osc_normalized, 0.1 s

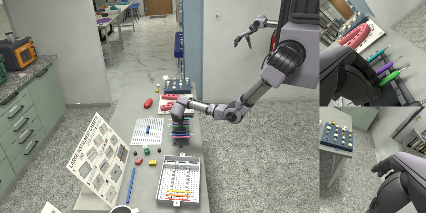R 488 -630 332, 0 0 -100, 100 0 0, 96, tips 15 -12 123, 26 105 124, 5 106 125, -16 106 122, -40 102 103. L 584 147 29, 6 -8 -99, -53 84 -10, 6, tips 15 -36 125, 21 -57 125, 5 -57 125, -12 -41 57, -27 -38 53. Base. Camera -135 1263 946, 53 -68 -50, -81 -58 -8

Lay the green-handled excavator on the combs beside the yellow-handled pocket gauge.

[0.000, 0.000, 0.000, 0.000, 0.000, 0.000, -1.00, 0.000, 0.000, 0.000, 0.000, 0.000, 0.000, 0.000, 0.000, 0.000, 0.000, 0.000, 0.000, 0.000, 0.000, 0.000, 0.000, 0.000, 0.000, 0.000, 0.000, 0.000, 1.00, 0.000, 0.000, 0.000, 0.000, 0.000, 0.000, 0.000, 0.000, 0.000, 0.000, 0.000, 0.000, 0.000, 0.000, 0.000, 0.000, 0.000, 0.000]
